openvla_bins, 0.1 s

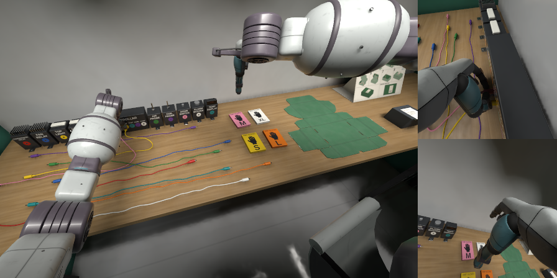R 116 -244 620, 4 39 92, 12 -92 38, 85, tips 21 -14 152, 22 129 153, 9 54 93. L -474 -41 886, 16 24 96, 85 -53 -1, 0, tips 23 -44 133, 30 -71 136, 9 -56 76. Base. Head -27 47. Camera 656, 0 -68 -73

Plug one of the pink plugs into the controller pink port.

128 128 128 128 128 128 183 128 128 128 128 128 128 128 128 128 127 127 129 128 128 128 0 129 126 126 128 130 127 128 128 128 128 128 128 128 128
